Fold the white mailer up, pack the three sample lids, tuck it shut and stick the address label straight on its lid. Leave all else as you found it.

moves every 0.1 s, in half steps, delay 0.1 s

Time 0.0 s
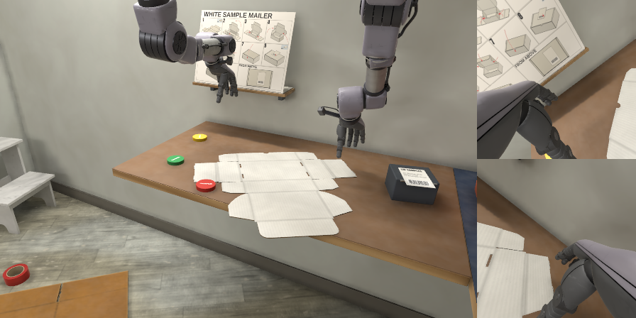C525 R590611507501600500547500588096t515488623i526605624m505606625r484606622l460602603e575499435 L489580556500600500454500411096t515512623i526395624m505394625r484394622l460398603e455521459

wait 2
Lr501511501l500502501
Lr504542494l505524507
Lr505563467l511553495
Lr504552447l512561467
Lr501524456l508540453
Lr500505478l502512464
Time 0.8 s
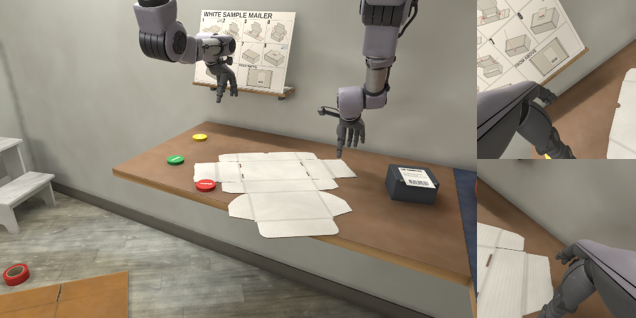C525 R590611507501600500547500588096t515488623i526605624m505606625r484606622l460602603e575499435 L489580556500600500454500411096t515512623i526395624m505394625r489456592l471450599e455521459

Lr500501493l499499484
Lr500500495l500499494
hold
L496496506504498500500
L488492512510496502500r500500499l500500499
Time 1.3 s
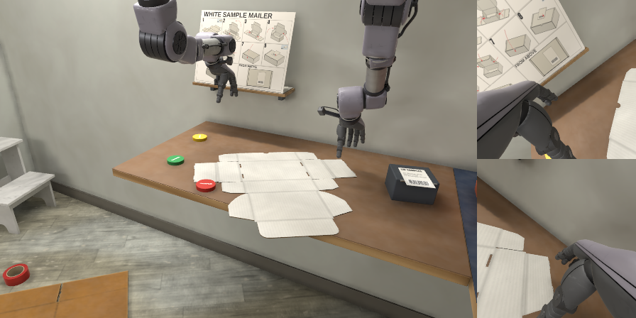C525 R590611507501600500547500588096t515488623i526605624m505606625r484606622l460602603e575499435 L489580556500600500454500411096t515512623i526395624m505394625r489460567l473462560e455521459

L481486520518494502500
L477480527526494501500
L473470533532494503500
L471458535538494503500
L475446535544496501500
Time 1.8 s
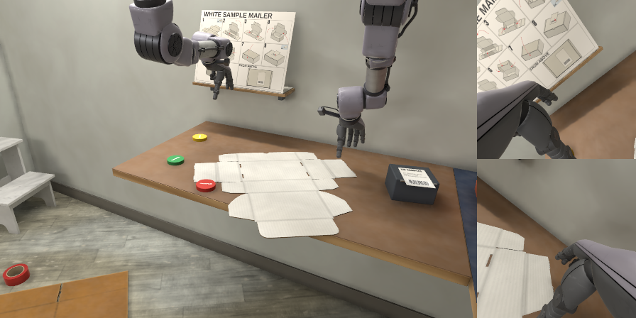C525 R590611507501600500547500588096t515488623i526605624m505606625r484606622l460602603e575499435 L485575563498598517458515411096t515512623i526395624m505394625r489460566l473462559e452522456

L479434531552502499500
L490424520554508499500
L504412508558516499500
L520406492558526497500
L537402471556536495500
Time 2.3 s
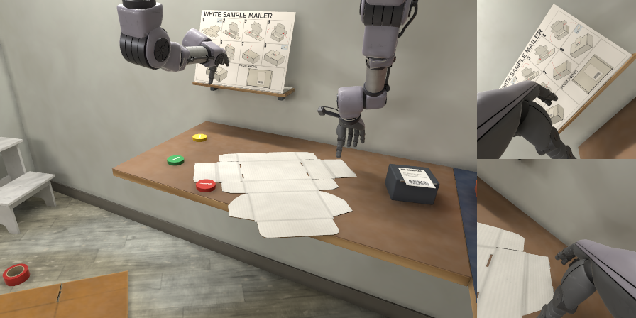C525 R590611507501600500547500588096t515488623i526605624m505606625r484606622l460602603e575499435 L481557571500582557455551427096t515512623i526395624m505394625r489460566l473462559e445524449

L557398451550548493500
L574400432542558491500
L582418416526564493500
L582442406510564496500
L570474402494562504500
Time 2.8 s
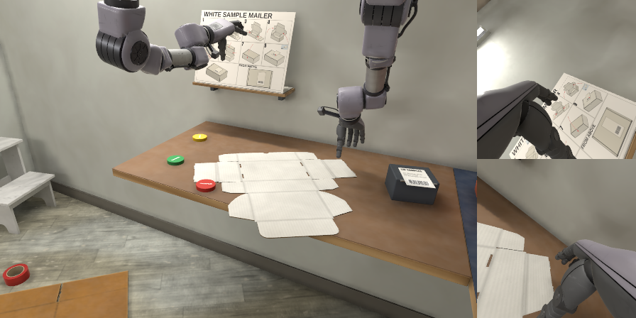C525 R590611507501600500547500588096t515488623i526605624m505606625r484606622l460602603e575499435 L497532558534554577439575475096t515512623i526394624m505394625r489460566l473462559e434524443

L556500399482560512500
L539528395473554523500
L521548397465546531500
L500562408461536537500
L480570418459526543500
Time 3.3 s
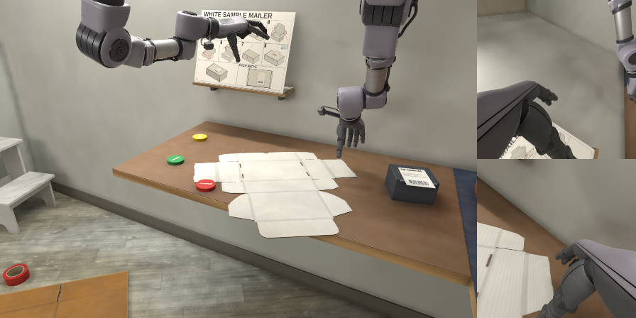C525 R590611507501600500547500588096t515488623i526605624m505606625r484606622l460602603e575499435 L511534530555571545422563496096t515512623i526395624m505394625r489460566l473462559e423521444

L466572431461516545500
L455568441463506545500
L447562453467500545500
L447552465473494541500
L449542475477492537500
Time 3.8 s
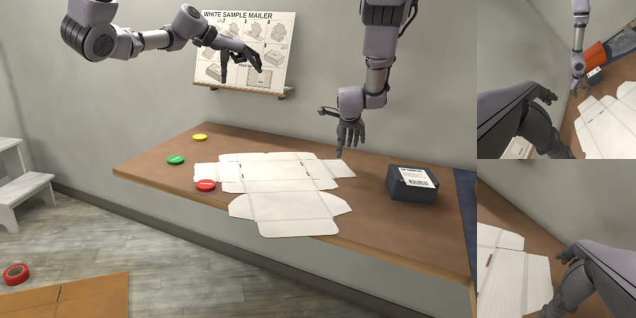C525 R590611507501600500547500588096t515488623i526605624m505606625r484606622l460602603e575499435 L501553512526596513404527491096t515512623i526395624m505394625r489460566l473462559e416518446

L456532481483490530500
L464522487489492524500
L478514491492494516500
L490506496
L496502500
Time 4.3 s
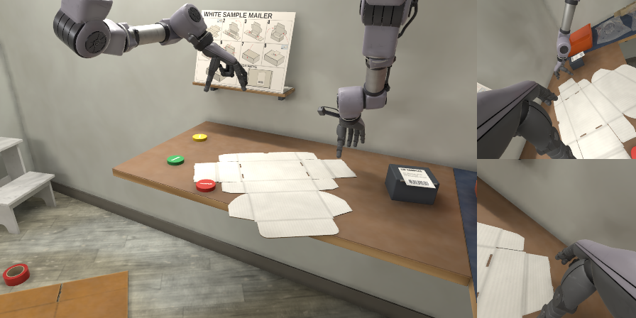C525 R590611507501600500547500588096t515488623i526605624m505606625r484606622l460602603e575499435 L489561507501600501402501482096t515512623i526395624m505394625r489460566l473462559e412517446

hold
hold
hold
Rt504502501i500502499
Rt531521502i501510496m500507499r500502499
Rt555551491i503526485m500518496r499512496l499504498
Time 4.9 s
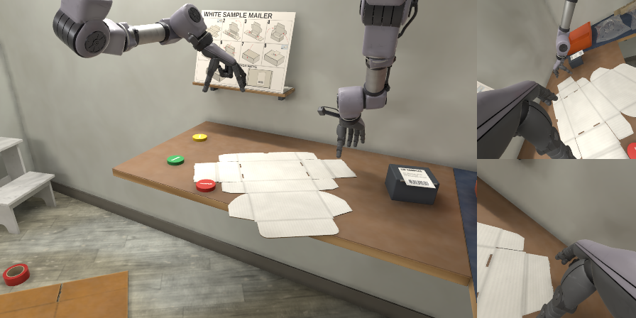C525 R590611507501600500547500588096t517489624i526605624m505606625r484606622l460602603e575499435 L489561507500600500402500482096t515512623i526395624m505394625r489460566l473462559e412516447

Rt555579471i504533477m500532489r498520491l498510493
Rt522590454i503528477m500537480r497533479l496516486
Rt491570459m500524485l496517484
Rt479539477m500511491r498514489l497513487
Rt485513494i500503497m500504496l499504495
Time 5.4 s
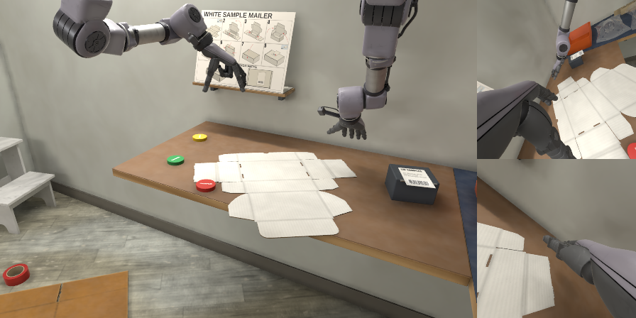C525 R590611507501600500547500588034t570594579i530639602m505648607r480640602l457617591e575499435 L489561507500600500402500482096t515512623i526395624m505394625r489460566l473462559e412516447

Rt492500504i499495504m500483512r501493507l499502497
Rt492491512i498485512m500427517r504456521l504481514
Rt485484516i497476517m500394483r508409503l513440512
Rt478483514i498482512m500414447r508405457l517418481
Rt481488508i499489506m500460445r504441438l512438452
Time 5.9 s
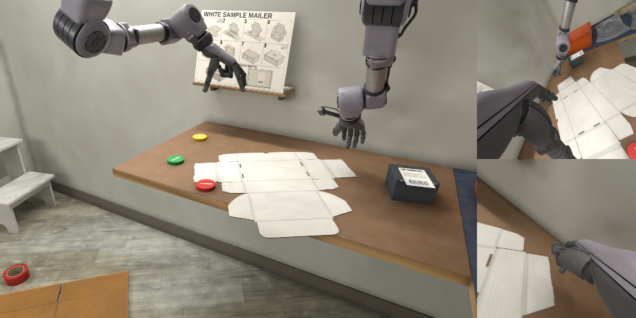C525 R590611507501600500547500588000t553593587i528626613m505579623r485596622l461598603e575499435 L489561507500600500402500482096t515512623i526395624m505394625r489460566l473462559e412516447

Rt489493502i499491504
Rt496495502
Rt498496502m500501495r500501495l500501494
hold
R500502498t499499499r500500499
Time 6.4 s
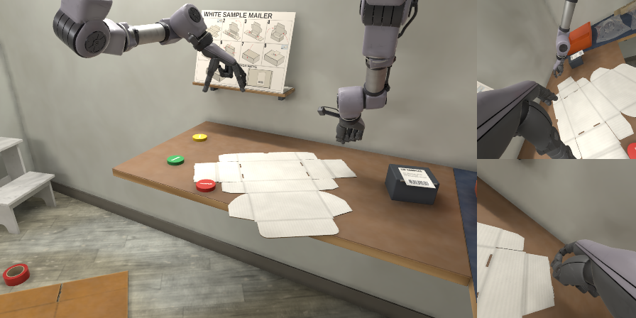C525 R590611507501600500547500588000t534578596i526610621m505540566r489538559l473536555e575499435 L489561507500600500402500482096t515512623i526395624m505394625r489460566l473462559e412516447

R502504496
R504506492498502500500
R506508488498502498500
R506508486498502498500
R510512484496502498500
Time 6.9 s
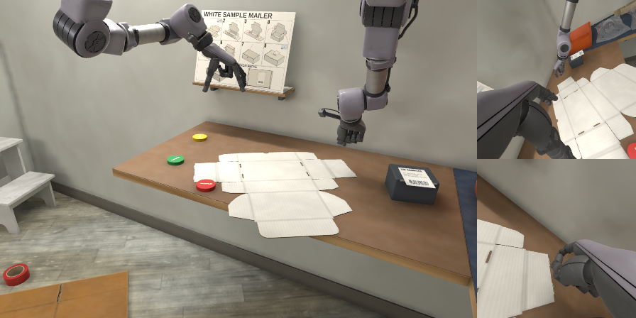C525 R591613505502600499548500588000t533578594i526610621m505541564r489537559l473536554e575500434 L489561507500600500402500482096t515512623i526395624m505394625r489460566l473462559e412516447

R512514480494504496500
R515518474494506494500
R519516476496506494500
R523518469496506494500
R529518465496508492500
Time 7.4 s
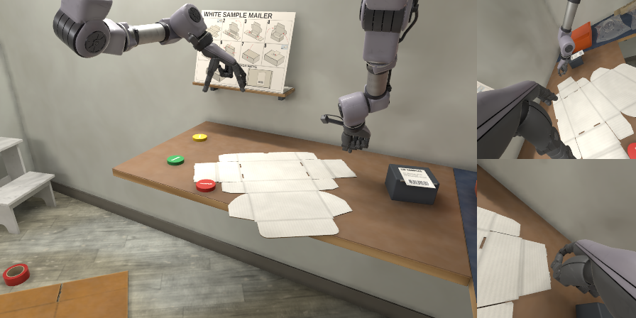C525 R595617499505600494551502586000t533578594i526610621m505541564r489537559l473536554e575502433 L489561507500600500402500482096t515512623i526395624m505394625r489460566l473462559e412516447

R535516465496510488500
R539516463496510486500
R545512463496510486500
R553510461498512482500
R561504464500514480500
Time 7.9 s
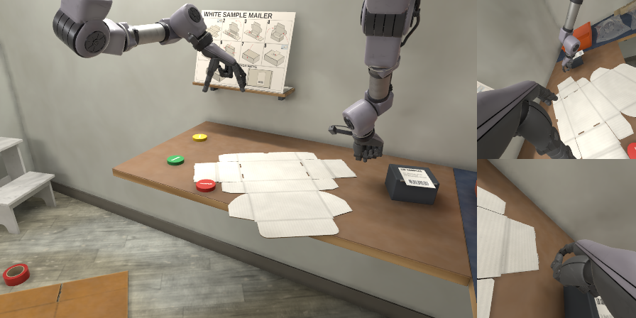C525 R604620491513599491558500582000t533578594i526610621m505541564r489537559l473536554e575504430 L489561507500600500402500482096t515512623i526395624m505394625r489460566l473462559e412516447

R563500466503514478500e494518480
R569492466505514476500e496514482
R573484472509512474500e494514482
R567480474513510472500e489520478
R555480477519508474500e483524472
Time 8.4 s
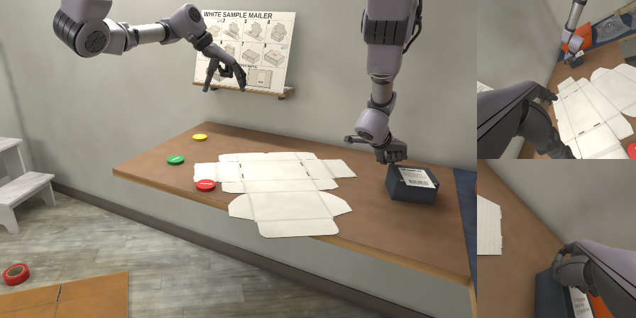C525 R623619482533594493566483573000t533578594i526610621m505541564r489537559l473536554e574507426 L489561507500600500402500482096t515512623i526395624m505394625r489460566l473462559e412516447

R538482481523504477500e477528467
R528478485527500477500e473532463
R518474492529496479500e469532461
R508466500534492481500e469530459
R500460504536488485500e469528457
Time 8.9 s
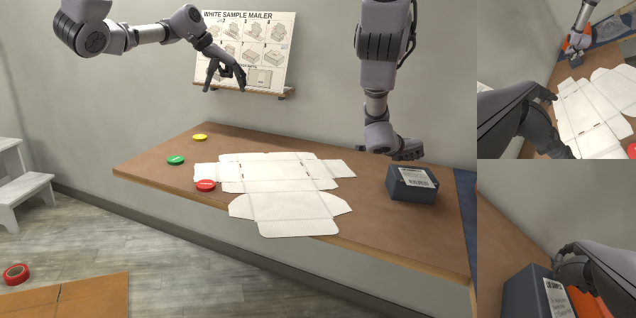C525 R632613479549587510562458566000t533578594i526610621m505541564r489537559l473536554e569514418 L489561507500600500402500482096t515512623i526395624m505394625r489460566l473462559e412516447

R490454508538484487500e469526455
R486444512540480489500
R488432516544476491500
R492420518546474491500
R487408522548468493500
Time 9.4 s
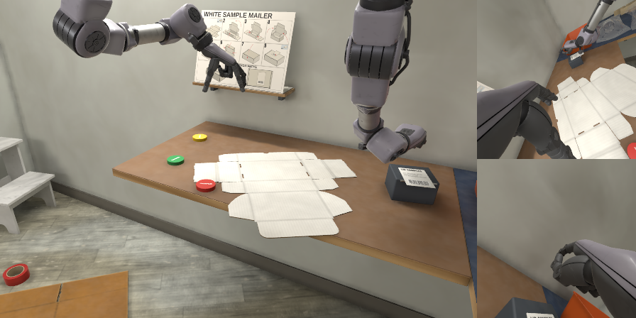C525 R631598483552570548545429554000t533578594i526610621m505541564r489537559l473536554e562520407 L489561507500600500402500482096t515512623i526395624m505394625r489460566l473462559e412516447

R473402529546460493500
R455402531544450495500
R441398539540442497500
R435396548532436497500
R437390554522434493500
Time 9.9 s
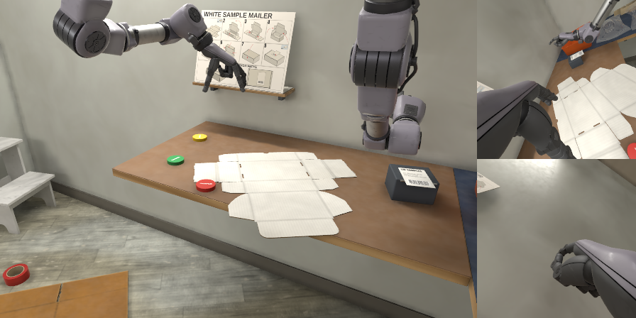C525 R623575492532546583526412539000t533578594i526610621m505541564r489537559l473536554e562523399 L489561507500600500402500482096t515512623i526395624m505394625r489460566l473462559e412516447

R439392554512436488500
R437406544504440486500
R433420534496440484500 L500500500
R433438522488442484500
R438456512480448485500
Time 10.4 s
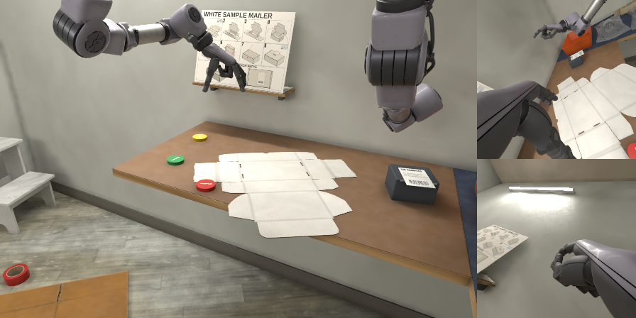C525 R602549504483541590493409540000t533578594i526610621m505541564r489537559l473536554e568522397 L489561507500600500402500482096t515512623i526395624m505394625r489460566l473462559e412516447

R444474503474454485500
R452486495470460483500
R460498491466466483500
R472508487464474481500
R482514482462478481500
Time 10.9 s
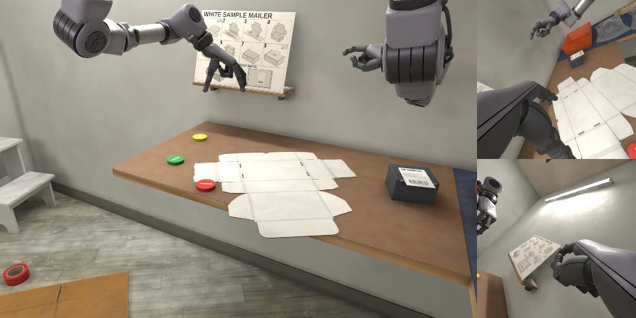C525 R589546504463563569466422553000t533578594i526610621m505541564r489537559l473536554e575520396 L489561507500600500402500482096t515512623i526395624m505394625r489460566l473462559e412516447

R492516480462484481500
R504520480459490479500
R512522480461496479500
R517520480463500479500
R519520480468504481500
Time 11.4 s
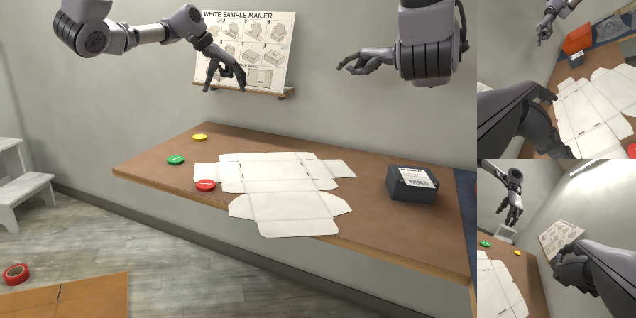C525 R588552497470588538448452571000t533578594i526610621m505541564r489537559l473536554e580518396 L489561507500600500402500482096t515512623i526395624m505394625r489460566l473462559e412516447

R523518479470506481500
R528516481472508483500
R530512483476510483500
R528510485480510485500
R526510485482510486500
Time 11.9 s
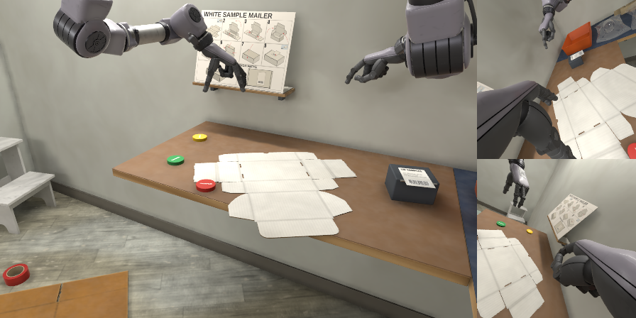C525 R595556492487598514447481583000t533578594i526610621m505541564r489537559l473536554e584517395 L489561507500600500402500482096t515512623i526395624m505394625r489460566l473462559e412516447

R524506487486510486500
R522504489488510488500
R518504492490508490500
R514502494492506494500
R510500496496504496500
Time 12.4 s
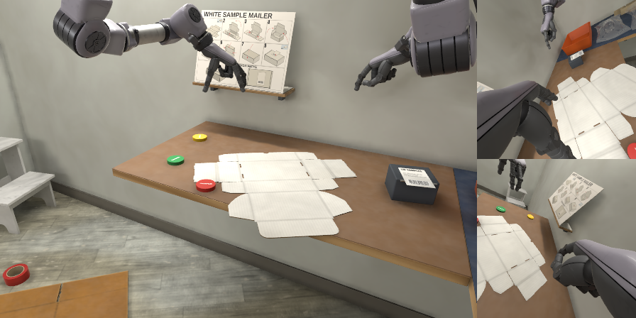C525 R601558488499600501454498589000t533578594i526610621m505541564r489537559l473536554e586516395 L489561507500600500402500482096t515512623i526395624m505394625r489460566l473462559e412516447

R504500498
hold
hold
B497500500
B485500500
B469500500
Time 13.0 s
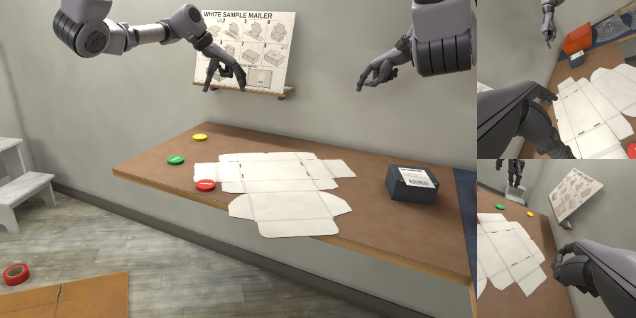C525 R602558487500600500455500589000t533578594i526610621m505541564r489537559l473536554e586516394 L489561507500600500402500482096t515512623i526395624m505394625r489460566l473462559e412516446

B454500499
B445500499
B445500499
B453499499
B468499499
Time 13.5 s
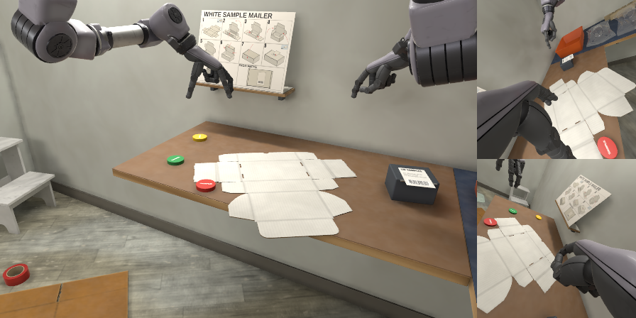C525 R591559464500600500455500589000t533578594i526610621m505541564r489537559l473536554e576516374 L478561484500600500402500482096t515512623i526395624m505394625r489460566l473462559e402516427

L504498506500500500500 B484500500
hold
hold
hold
hold
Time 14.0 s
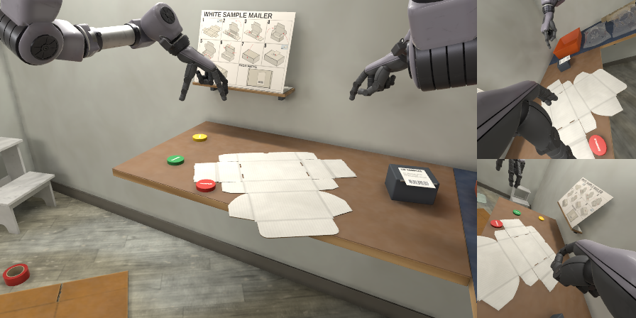C525 R588558460500600501455499589000t533578594i526610621m505541564r489537559l473536554e572516367 L475561480500600500402500482096t515512623i526395624m505394625r489460566l473462559e398517419

hold
hold
R500502500 L500502500
R500510500e500510500 L500510500e500510500
R500520500e500522500 L500520500e500522500
R500532500e500534500 L500532500e500534500
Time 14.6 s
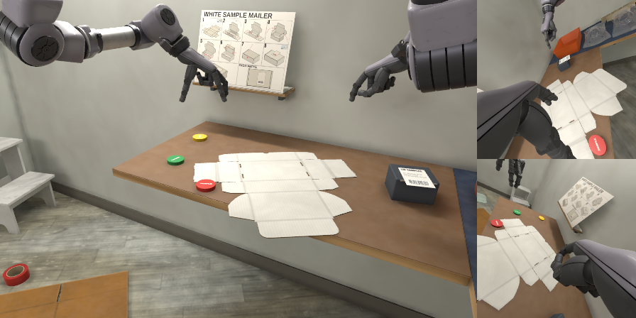C525 R588560460500600500455500589000t533578594i526610621m505541564r489537559l473536554e572516367 L475562480500600500402500482096t515512623i526395624m505394625r489460566l473462559e398517420

R500542500e500540500 L500542500e500540500
R500554500e498544500 L500554500e504546496
R500554500e498546500 L500554500e502546496
R500548500e498544500 L500548500e502544498
R500540500e500544500 L500542500e500542500
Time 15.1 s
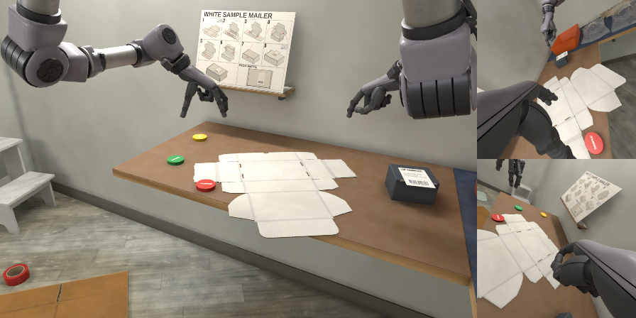C525 R588572460500600500455500589000t533578594i526610621m505541564r489537559l473536554e571527367 L475574480500600500402500482096t515512623i526395624m505394625r489460566l473462559e399527419

R500542500e500544500 L500542500e500544500
R500544500e500544500 L500544500e500544500
R500546500e500544500 L500546500e500544500
R500542500e500544500 L500542500e500544500
R500544500e500544500 L500542500e500544500
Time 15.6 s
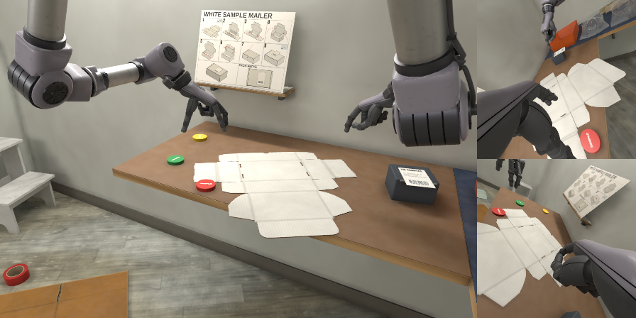C525 R588583460500600500455500589000t533578594i526610621m505541564r489537559l473536554e571538367 L475585480500600500402500482096t515512623i526395624m505394625r489460566l473462559e399539419

R500544500e500544500 L500544500e500544500
R500544500e500544500 L500544500e500544500
R500542500e500544500 L500544500e500544500
R500544500e500544500 L500542500e500544500
R500542500e500544500 L500542500e500544500
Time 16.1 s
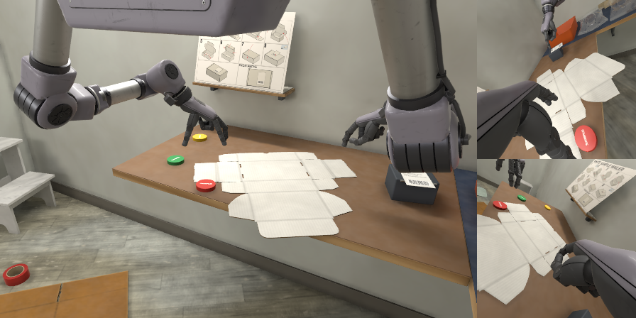C525 R588594460500600500455500589000t533578594i526610621m505541564r489537559l473536554e571549367 L475597480500600500402500482096t515512623i526395624m505394625r489460566l473462559e399550419

R500542500e500544500 L500542500e500544500
R500544500e500546500 L500544500e500546500
R500540500e502544500 L500540500e498544502
R500530500e504542500 L500530500e496540504
R500518500e502526500 L500518500e496526504
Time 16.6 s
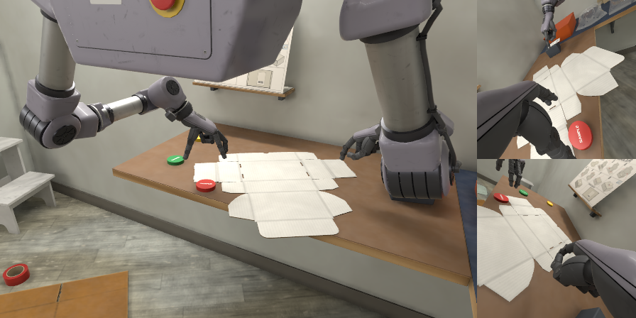C525 R588605460500600500455500589000t533578594i526610621m505541564r489537559l473536554e571560367 L475607480500600500402500482096t515512623i526395624m505394625r489460566l473462559e399561419

hold
hold
L500524500t500499500i500501500m500501500
L500548498t500496501i500504501m500505500
L500560496t500493501i499507501m500508500
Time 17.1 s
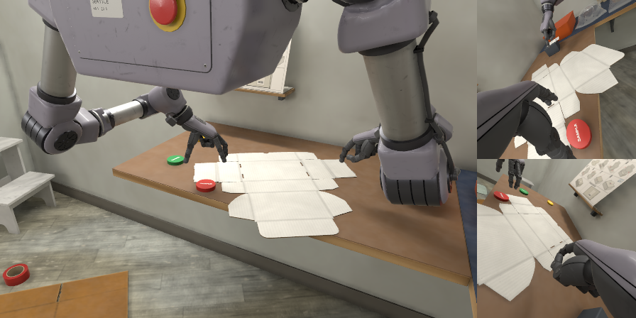C525 R588606460500600500455499589000t533578594i526610621m505541564r489537559l473536554e572564367 L475611480500600500402500482096t515511623i526396625m505394625r489460566l473462559e399564419

L500558496t500491501i499507501m500510500
R500500500 L498554500i499506500m500505500
L498552500t500495500i500504500m500505500
L500542498t500496500i500504500m500504500
L500534498t500496500i500501500m500503500
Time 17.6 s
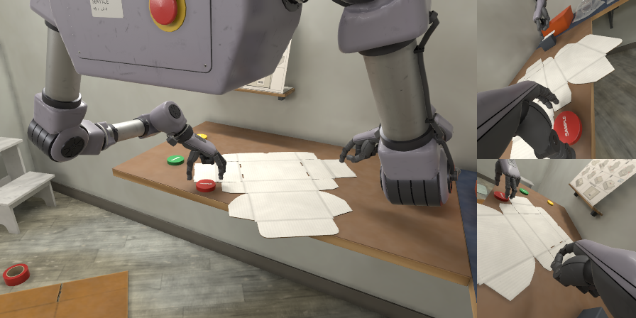C525 R588606460500600500455500589000t533578594i526610621m505541564r489537559l473536554e572564367 L475624479500600500402500482082t515502624i525405626m505404625r489460566l473462559e403567415

L500530500t500487501i500505501m500506500r500500498l500500498
L500526500t500499500i500499500m500501500r500499500l500501500
L502516500t500502500i500501500r500500501l500500501
L500508500m500498500r500500501l500500501
hold
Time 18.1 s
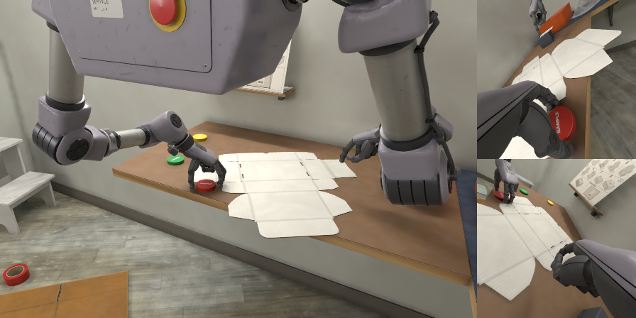C525 R588606459500600500455500589000t533578594i526610621m505541564r489537559l473536554e572564367 L475631479500600500402500482073t515496625i525407626m505409625r489460566l473463559e406568414

hold
Lm500499500
L500500500
hold
L500500502
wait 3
Lt500499500m500502500
Lt500496500i500503500m500505500
Lm500505500
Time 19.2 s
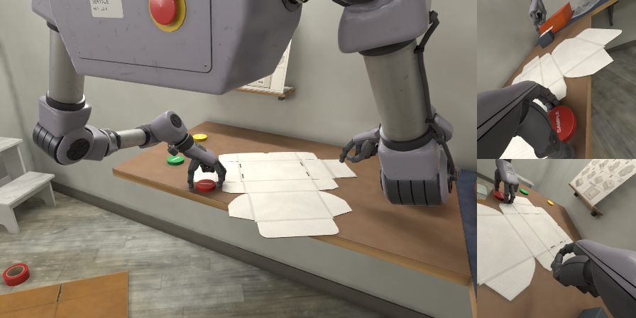C525 R588606460500600500455500589000t533578594i526610621m505541564r489537559l473536554e572564367 L475631479500600500402500482075t515498625i525408626m505408625r489460566l473462559e406568415

Lt500496500i500503500m500505500
Lt500496500i500503500m500505500
Lt500496500i500503500m500505500
Lt500496500i500503500m500505500
Lt500496500i500503500m500505500
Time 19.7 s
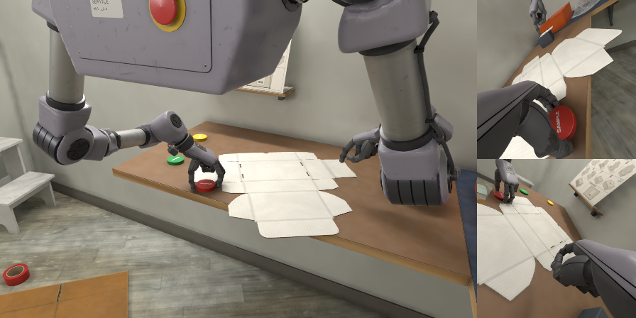C525 R588606460500600500455500589000t533578594i526610621m505541564r489537559l473536554e572564367 L475631479500600500402500482064t515493625i524412626m505415625r489460566l473462559e406568415

Lt500496500i500503500m500505500
Lt500501500i500504500m500500501
Lm500499500
Li500504500
Li500504500
Li500500499
Lt500492500i500502500m500504500r500500499l500500499
Lt501484499i500505500m500508499r500500497l500500497
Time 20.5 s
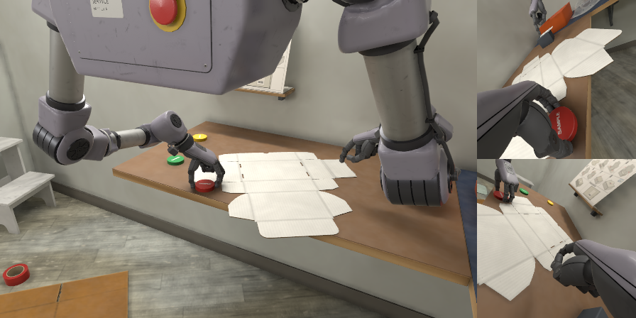C525 R588606460500600500455500589000t533578594i526610621m505541564r489537559l473536554e572564367 L475631479500600500402500482060t515493625i524418625m505417625r489460566l473462559e406568415

Lt501478498i499510499m500511498
Lt501481498i499511499r500500497
L500500500t501479497i499513498m500511497r500500497l500500498
Lm500511498l500500498
L500498500r500500497l500500498
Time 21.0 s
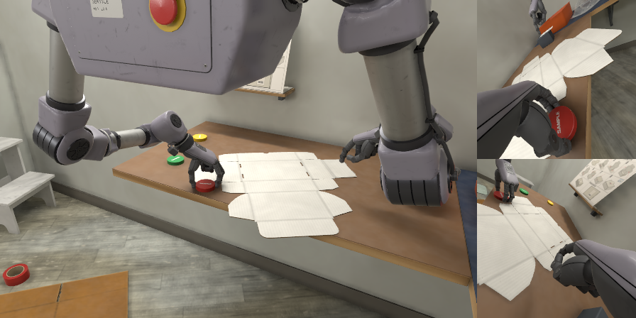C525 R588606460500600500455500589000t533578594i526610621m505541564r489537559l473536554e572564367 L475631479500600500402500482055t515489625i524419625m505420625r489460562l473462556e406568415

L500484500t502479497i499511499r500500497l500500498
L500472500
L500464500r500499497l500499498
L500464500
L500476500
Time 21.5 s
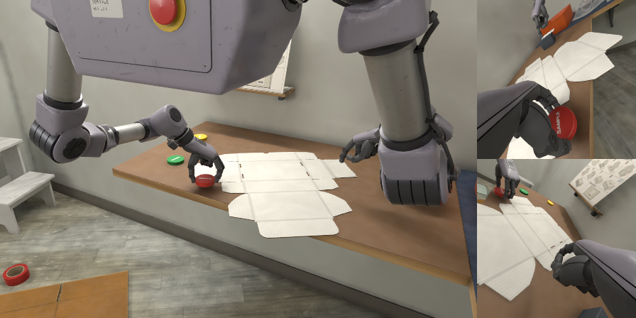C525 R588606460500600500455500589000t533578594i526610621m505541564r489537559l473536554e572564367 L475626479500600500402500482055t514490624i524419625m505420625r488459557l473462553e404568415

Lt503479498r500499499l500499499
hold
hold
L464500519t502478497r500499499l500499499
L427502538
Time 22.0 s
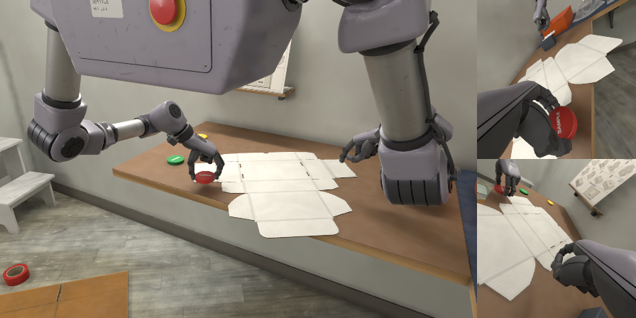C525 R588606460500600500455500589000t533578594i526610621m505541564r489537559l473536554e572564367 L475624479500600500402500482055t515490624i524419625m505420625r488458556l472461552e403567415

L403502550
L405502548
L407502548
L407502546
L405502548
